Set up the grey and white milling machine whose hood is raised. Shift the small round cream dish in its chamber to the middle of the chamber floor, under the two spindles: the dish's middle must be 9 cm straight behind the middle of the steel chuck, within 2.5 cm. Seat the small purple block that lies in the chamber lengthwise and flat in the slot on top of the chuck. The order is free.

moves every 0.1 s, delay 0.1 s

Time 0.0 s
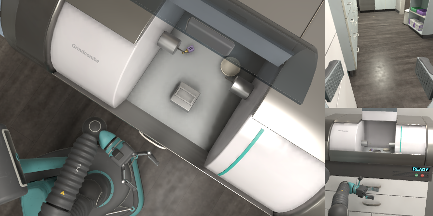C582 R490767230575507434434498425096e413752179

hold
R500498500
R500491500e500492500
R500483500e500483500
R500477500e500478500
R500474500e500478499
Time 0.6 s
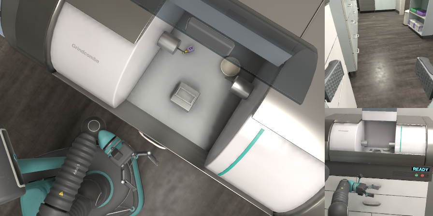C582 R490762230575507434434498425096e413748179

R500475500e500479499
R500479499e500479500
R500479500e500479500
R500480500e500479500
R500480500e500479500
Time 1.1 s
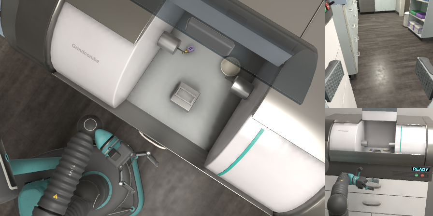C582 R490748230575507434434498425096e413735178

R500483500e500479500
R500489500e500483501
hold
hold
hold
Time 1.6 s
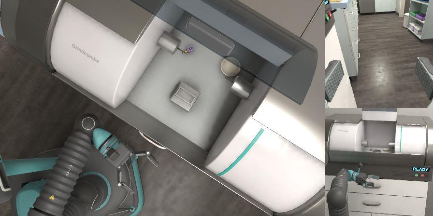C582 R490744230575507434434498425096e413728179

hold
hold
R499491502506501499500
R498481504513502499500
R496471506520503498500
R495464506526505497500
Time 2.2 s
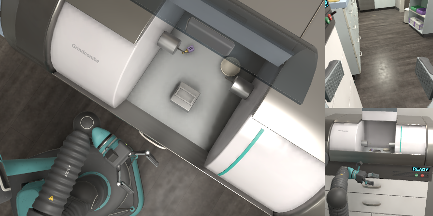C582 R490740231574512434433506426096e414728179

R494460506532506497500
R493460504536507496500
R493463501538508495500
R493469499538510494500
R494476498536512494500
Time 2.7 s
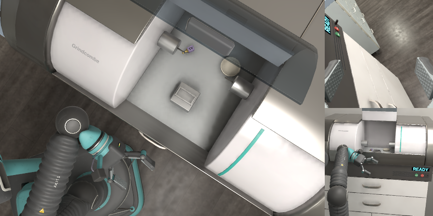C582 R486718233567550446426551456096e414727183

R495482498535514494500
R496487498534517494500
R497491498534519494500
R498495499532521494500
R498497499531523495500
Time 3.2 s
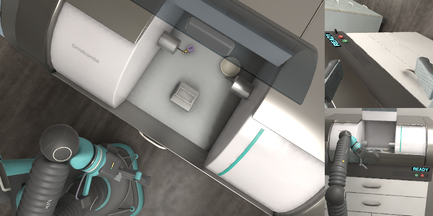C582 R484711232560572467429568519096e412727185

R498498502530525497500
R497497503530526498500
R496496505530526498500
R495494506529526499500
R495492508529526501500
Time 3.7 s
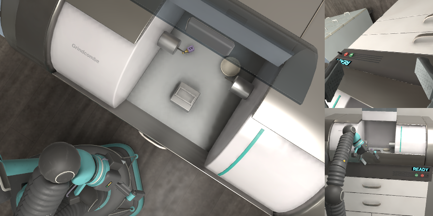C582 R482709234552584484456542579096e410727188

R495490510529527502500
R494488511528527503500
R495487513528527505500
R496485515528527506500
R498485517528527507500
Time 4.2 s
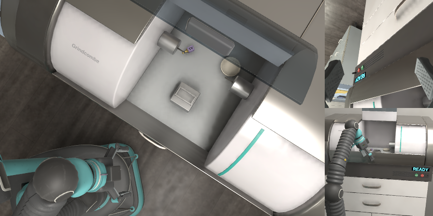C582 R479703240544590506502492600096e412726194

R499484518527528508500
R501483519527528509500
R505483521526527510500
R508483522526527511500
R513485524526527512500
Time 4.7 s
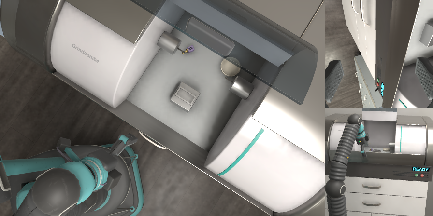C582 R479695249538588527547456576096e417725200

R516486524526527513500
R520487526525527515500
R524488527525526516500
R529492529525526517500
R532495529524525518500
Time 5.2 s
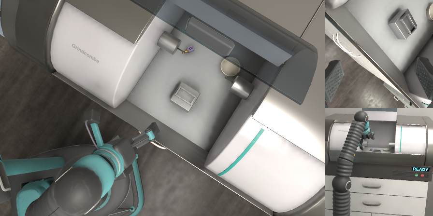C582 R490687264535579550587453513096e431725210

R536499531523525520500
R539503531522524520500
R535505528519519517500
R528506522514515513500
R519506515510510509500
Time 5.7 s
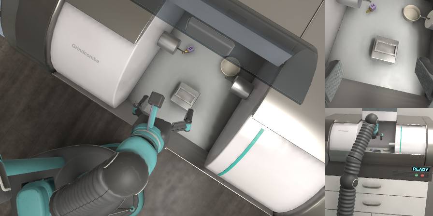C582 R508688279532569564593490464096e442727215

R512504510506506506500
R506502504503503503500
hold
hold
hold
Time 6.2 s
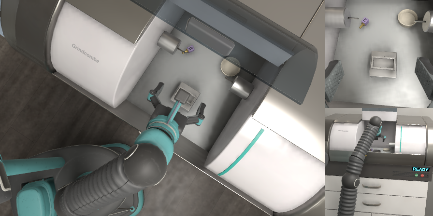C582 R513689283532567567590500456096e442727216

hold
R502504506500498498460
R503508513500497497460
R504511516500496497460
R504510515500496497500
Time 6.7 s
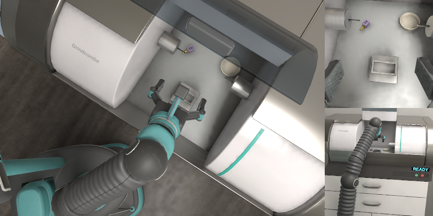C582 R514692288532566568591497460096e440726215

R504510515500496497500
R504510515500496497460
R504510515501496497460
R503510516501496497460
R503509516501496496460
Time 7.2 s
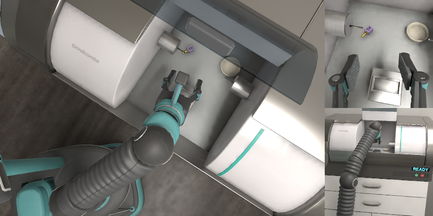C582 R516698296530564571594492466055e439726216

R504510515500496496460
R504510515500496497460
R504510516501496497475
R504510516501496497500
R503509515501496497500
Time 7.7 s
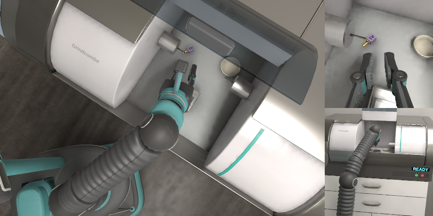C582 R517703304529562573595487473015e439726216

R504509514500497497500
R503508513500497497500
R503507511501497498500
R502505509501498499500
R501502504
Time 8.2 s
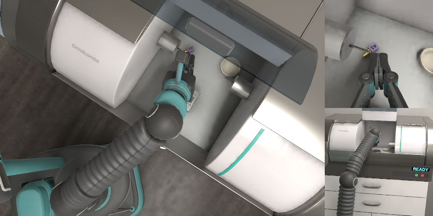C582 R519707310528560575596483478000e440727218

R500501502500499499500
hold
R500500500
hold
R501503502
R502508508500499501500
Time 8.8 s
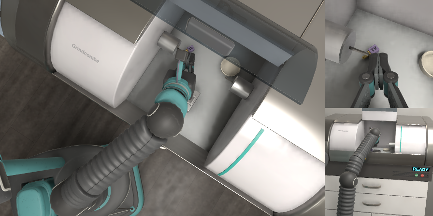C582 R519708312527559576596482479000e440727218

R503511514
R503510517500500500500
R503508515
R503507512
R503506508500501500500
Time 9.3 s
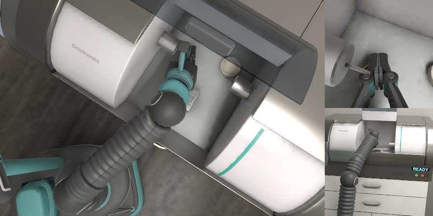C582 R521713319527560576596483480000e442727221

hold
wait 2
R499502498499500500500
R497502496498500501500
R495502493496501501500
R495502491495501501500
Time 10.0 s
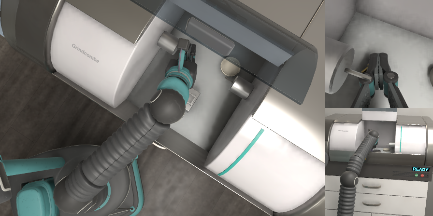C582 R520713319527560575596483479000e442727221

R494502490495501501500
R494502490495501502500
R493502490495500502500
R493502491495500501500
R494500491496501501500
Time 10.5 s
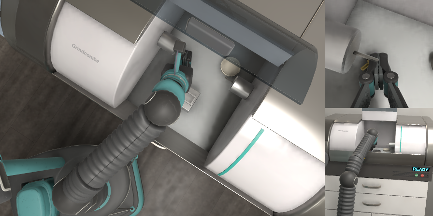C582 R517713314527566570596483479000e441727220

R495499493497501501500
hold
hold
hold
R499499501501493500540
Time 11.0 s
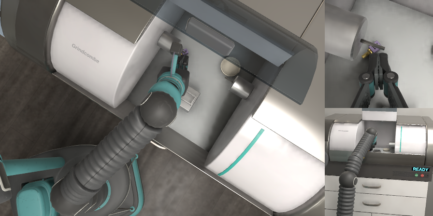C582 R515713312527570566596483479000e440727220

R498498503501487499540
R499499504502485500540
R498499504502485500540
R499499502501487500540
R499498502501491500532
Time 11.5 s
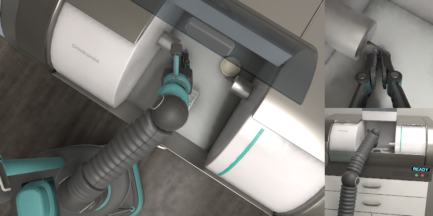C582 R515713313512568573598482500023e446728223

R499500501501495500500
R499500500
hold
hold
R500502505
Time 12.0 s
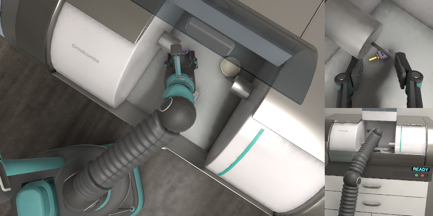C582 R514712314507567574598482506046e447729223

R500504509
R500505510
R499504508
R499503505
R500501503
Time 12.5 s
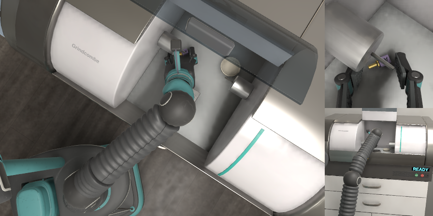C582 R514714318507567574598482506046e447729224

hold
hold
hold
R500500500500500500485
hold
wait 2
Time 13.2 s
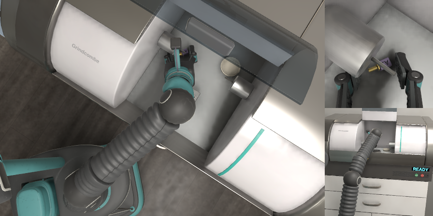C582 R514714318507567574598482506046e448729225

hold
hold
hold
hold
R500500499500500500493
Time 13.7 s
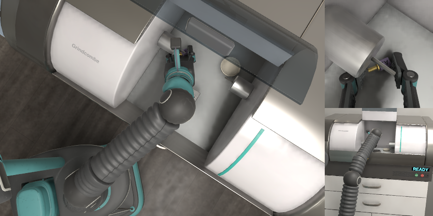C582 R514714318507567574598482506037e448729225

R500500499500500500504
hold
hold
hold
hold
hold
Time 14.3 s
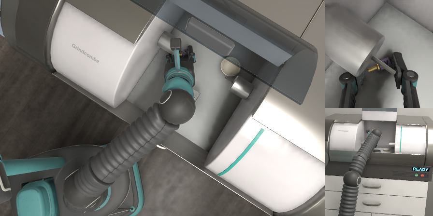C582 R514714318507567574598482506036e447729225

hold
R498498496500504500500
R496496491500508500500
R493496486501513500500
R494497485501517500500
R494498485500518500500
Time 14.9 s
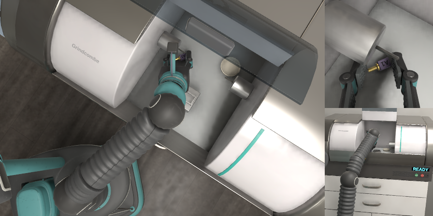C582 R512713314517566573598483492036e442727220

R496500488499517500500
R497502491499513500500
R498504494499509500510
R499503496500504500509
R499501498500501500500
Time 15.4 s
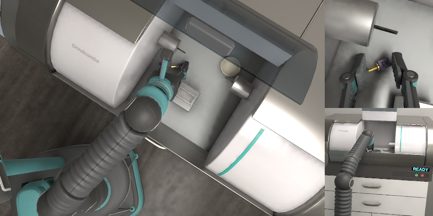C582 R511714309534567566594482469037e431725213

hold
hold
hold
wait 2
R501500500499497502500
R501500500499494504500
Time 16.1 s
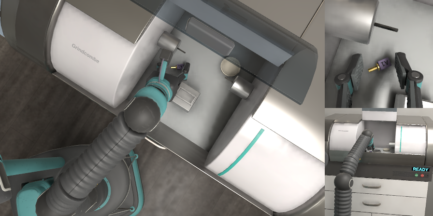C582 R511714309532568566594483471046e432725213

R501500500498490506500
R500499500498487507500
R502501501497487508500
R502500500497487507500
R501500500497488506500
